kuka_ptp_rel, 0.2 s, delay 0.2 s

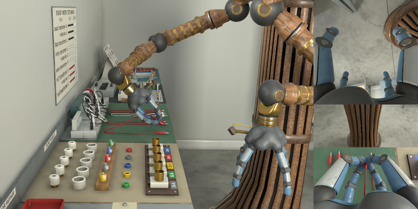R joints 15 66 -101 76 107 -95 17, 490 35 69, -68 -1 -73, 51 71 -48, 8, tips 0 -12 176, 12 -1 176, 1 15 177, -16 -1 178. L joints -25 -54 67 130 48 -97 96, 158 598 51, 0 0 -100, 45 -89 0, 195, tips 0 110 179, 110 0 179, 0 -110 179, -110 0 179. Torso joints 458. Base. Camera 550 1700 576, -3 -97 -25, -100 3 3

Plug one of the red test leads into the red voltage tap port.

R: PTP_REL {A1 -0.90, A2 2.37, A3 1.14, A4 -0.23, A5 -0.87, A6 0.56, A7 0.20}
R: GRIP(0.0)
